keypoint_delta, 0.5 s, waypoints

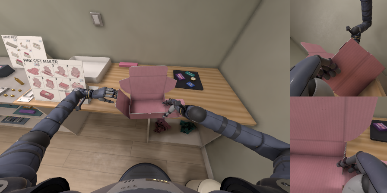R 126 525 353, -58 81 11, 16 -2 99, 93, tips 15 -7 124, 23 96 127, 1 106 124, -12 97 121, -27 98 106. L -202 496 406, 75 65 10, -66 74 14, 64, tips 15 -7 125, 21 -86 125, 4 -86 125, -13 -87 122, -28 -89 109. Base. Head 0 49. Camera 1374, 0 75 66, 100 0 0

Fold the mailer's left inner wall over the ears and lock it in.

R500502501501498503499500495t500502501i498504498m503495501r500500500 L563495501525484498507481498t500500500i500500500m500500500r500499500l500501500 B500500500
